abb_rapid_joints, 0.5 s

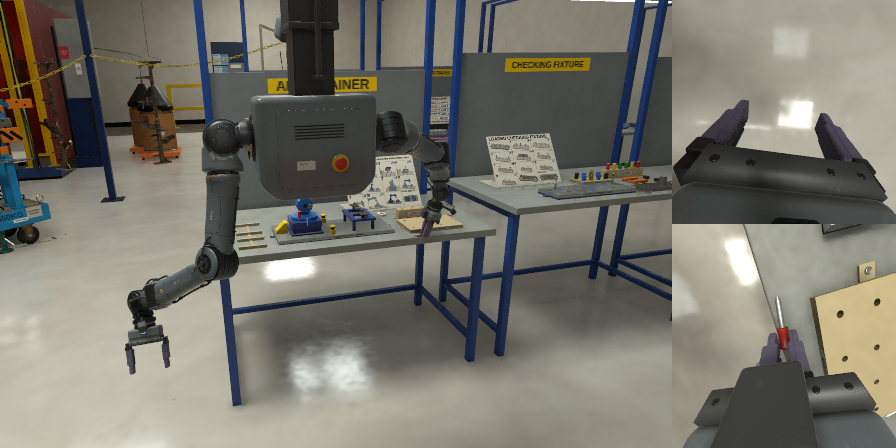R joints 56 55 -80 33 -56 20 -17, 494 -617 776, 22 19 -96, 97 -10 21, 16. L joints -17 4 43 74 4 -84 -54, 72 530 595, -42 -4 -91, 9 99 -8, 94. Torso joints 449. Base. Camera -1269 287 1456, 92 -25 -31, -27 -96 -2
T_ROB_R: MoveAbsJ [55.8,55.5,-79.9,33.1,-56.0,20.0,-16.7], vmax, fine, tool0;
T_ROB_R: g_MoveTo 15.9;
T_ROB_L: MoveAbsJ [-17.5,4.4,42.9,73.9,4.2,-83.8,-54.0], vmax, fine, tool0;
T_ROB_L: g_MoveTo 94.0;
Set_torso [448.9];
Set_base [0.0,0.0,0.0];

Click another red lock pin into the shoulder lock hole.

T_ROB_R: MoveAbsJ [52.4,65.3,-71.0,54.9,-54.7,8.0,-6.0], vmax, fine, tool0;
T_ROB_R: g_MoveTo 0.2;
